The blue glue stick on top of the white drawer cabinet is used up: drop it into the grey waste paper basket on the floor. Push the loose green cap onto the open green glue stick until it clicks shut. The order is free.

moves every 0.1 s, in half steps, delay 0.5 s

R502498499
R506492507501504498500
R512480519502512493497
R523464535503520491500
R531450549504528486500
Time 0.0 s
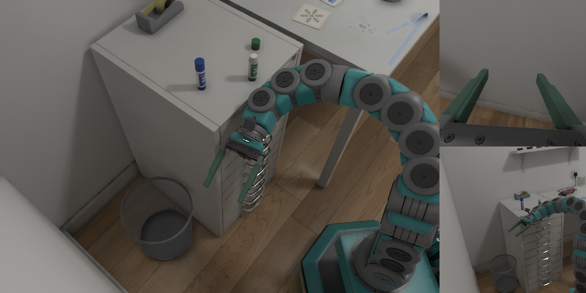C557 R498705348455529416413505549080e586667392

R538444556504532484500
R539448561505534482496
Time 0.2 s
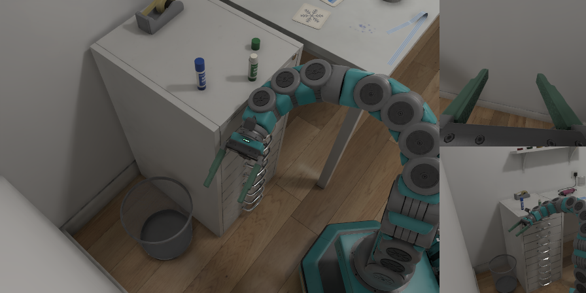C557 R498705348455529416413505549080e586667392

R538452566505534482500
R539456568506532484500
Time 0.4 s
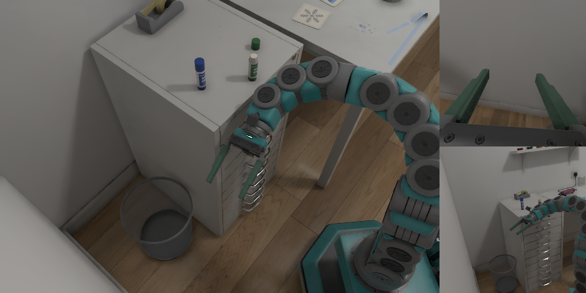C557 R500703351451531419416508554077e589665391

R538462570504532484500
R537466575505534482497
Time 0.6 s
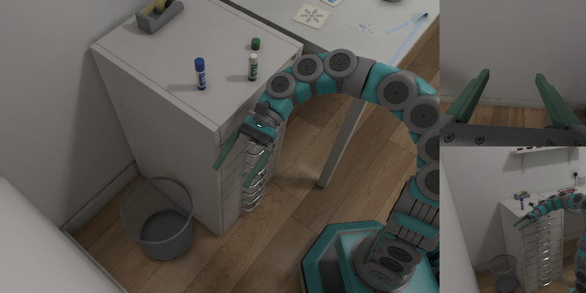C557 R505695359442537427426512566077e600658386

R538470578505534482500
R539476580505532482500
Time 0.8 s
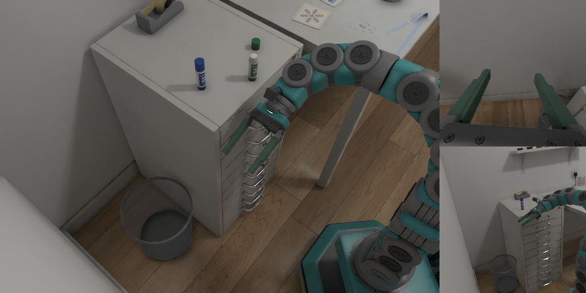C557 R509690366436542436436516575073e606652381

R539480582505532482500
R538482585506534484496
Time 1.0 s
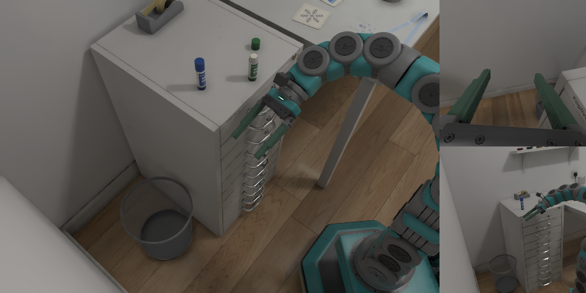C557 R513686374431547445446518582073e611649377

R538490585506534484500
R538492587505534482500
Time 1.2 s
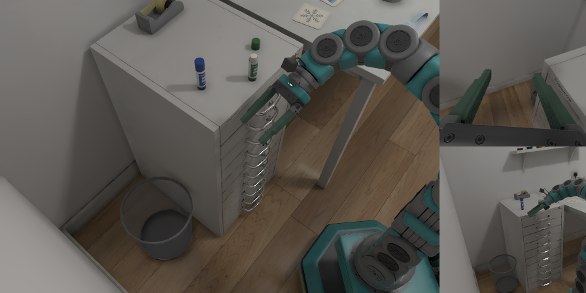C557 R518682382428553455459520589070e614645374

R539494589505534482500
R538496587505534482496
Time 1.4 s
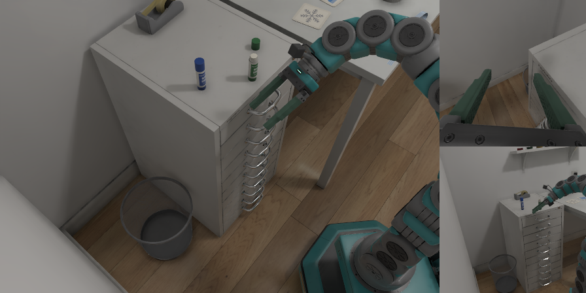C557 R522680391427559465471520594070e615643372

R537494587506534484500
R533494590505534482500
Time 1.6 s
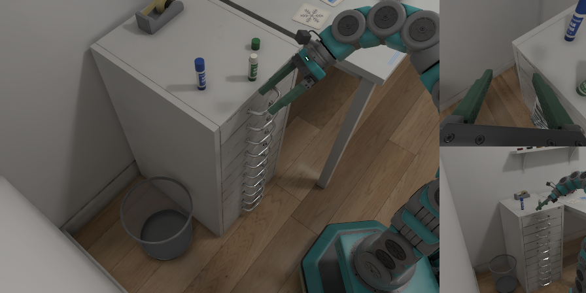C557 R526679398427562473481520596066e615642372

R524496593505534482500
R509502593507532481496
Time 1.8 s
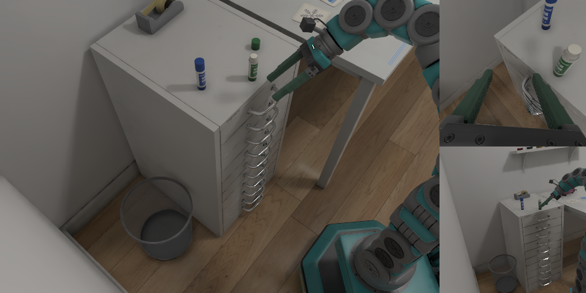C557 R531678410429569485499519598066e614640372

R492504590507532483500
R474510587506534484500
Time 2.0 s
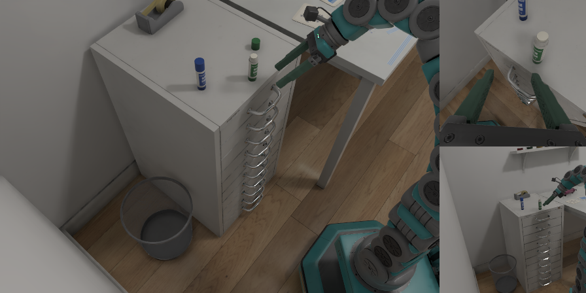C557 R534677418432573493509518598062e613639372

R462510576506532484500
R454514564506530484500
